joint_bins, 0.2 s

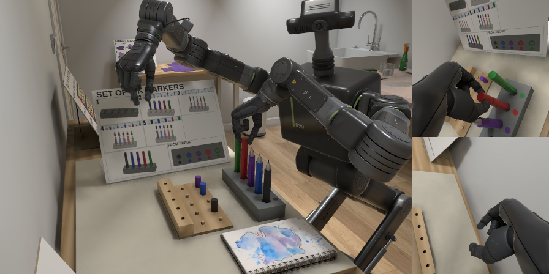R joints 129 23 -86 61 -84 79 -165, 649 -100 314, 0 0 -100, 89 45 0, 17, tips 15 25 124, 15 69 126, 6 44 74, -10 40 66, -21 39 60. L joints 104 30 -65 127 80 -82 44, 387 -7 170, 2 -2 -100, -60 80 -3, 3, tips 15 -35 124, 16 -60 125, 7 -45 63, -10 -43 56, -22 -42 51. Torso joints 150. Base. Camera 1026 709 536, -54 -77 -35, -81 58 -2

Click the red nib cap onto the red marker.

128 128 128 128 128 128 128 45 128 128 128 128 128 128 128 128 128 128 128 128 128 128 128 127 128 127 129 127 128 128 0 128 128 128 128 128 128 128 128 128 128 128 128 128 128 128 128 128 128 128
